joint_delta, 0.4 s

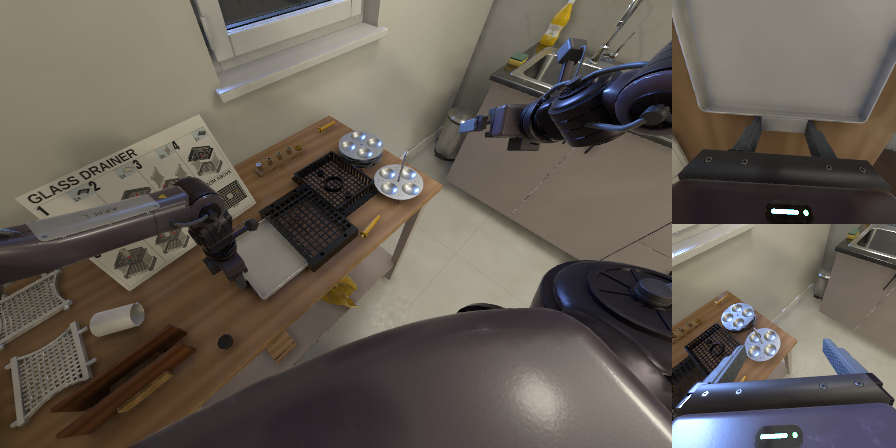R joints 68 123 -54 136 -56 -16 -47, 411 -498 357, 69 -34 -64, -43 -90 1, 110. L joints 86 20 -114 83 -70 -1 -97, 480 114 26, -4 9 -99, -94 -35 1, 59. Torso joints 780. Base. Head -23 55. Camera 121 -30 661, 53 -22 -82, -39 -92 0

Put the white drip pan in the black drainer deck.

R500500499499501500499500 L489418508412490524499490 B500500500
